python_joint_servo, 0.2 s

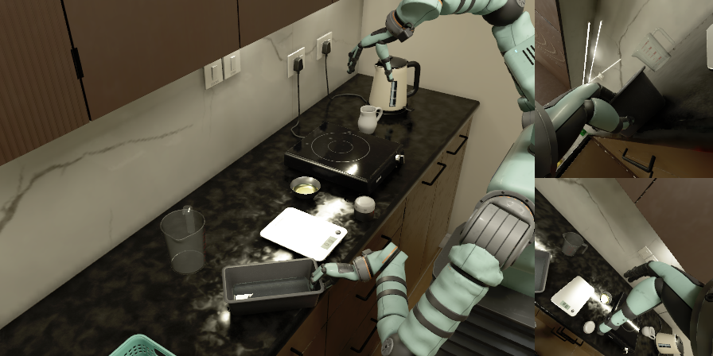R joints 148 39 -91 81 -101 104 -142, 404 38 549, -1 0 -100, 100 0 -1, 81, tips 13 -10 103, 18 89 104, 3 90 105. L joints 16 33 -54 115 4 -134 140, 406 247 32, 44 41 -80, -59 -54 -60, 0, tips 13 -33 103, 17 -48 103, 3 -44 105. Torso joints 318. Camera -65 1087 1023, 49 -67 -56, -82 -58 -2
right.servo_j([2.590, 0.679, -1.594, 1.407, -1.765, 1.818, -2.472])
right.gripper.move(0.081)
right.move_thumb(0.013, -0.010, 0.103)
right.move_index(0.018, 0.089, 0.104)
right.move_middle(0.003, 0.090, 0.105)
left.servo_j([0.279, 0.578, -0.940, 2.011, 0.077, -2.334, 2.445])
left.gripper.move(0.000)
left.move_thumb(0.013, -0.033, 0.103)
left.move_index(0.017, -0.048, 0.103)
left.move_middle(0.003, -0.044, 0.105)
torso.move(0.318)

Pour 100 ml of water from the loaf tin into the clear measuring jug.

right.servo_j([2.590, 0.679, -1.594, 1.409, -1.765, 1.818, -2.471])
left.servo_j([0.279, 0.578, -0.939, 2.012, 0.076, -2.335, 2.445])
left.move_thumb(0.018, -0.066, 0.083)
left.move_index(0.017, -0.031, 0.095)
left.move_middle(0.004, -0.029, 0.096)
